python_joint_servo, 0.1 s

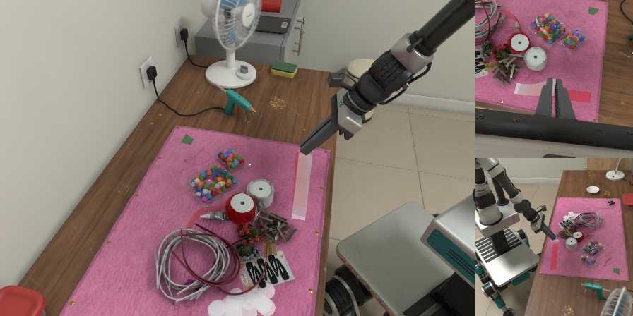R joints -2 16 21 138 93 9 -119, 409 227 145, 34 40 -85, 76 -65 -1, 7. Torso joints 155. Camera -69 711 743, 62 -36 -69, -51 -86 0
arm.servo_j([-0.026, 0.273, 0.374, 2.405, 1.624, 0.163, -2.078])
arm.gripper.move(0.007)
torso.move(0.155)

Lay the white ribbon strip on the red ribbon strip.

arm.servo_j([-0.079, 0.421, 0.217, 2.355, 1.957, 0.237, -2.518])
arm.gripper.move(0.005)
